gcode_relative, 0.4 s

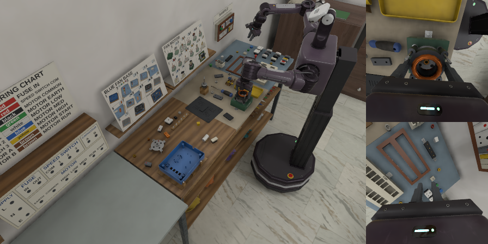R 513 -473 237, 30 -16 -94, 66 -68 32, 22. L 427 38 95, 0 0 -100, -96 27 0, 88. Base. Camera 217 1475 1440, 29 -59 -76, -92 -38 -6

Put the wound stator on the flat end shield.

T1 G91 G1 X-2.3 Y13.2 Z-0.3 A0.1 B0.6 C-0.5 S22.3
T2 G91 G1 X0.4 Y-0.7 Z-2.7 A0.1 B0.2 C0.0 S102.8
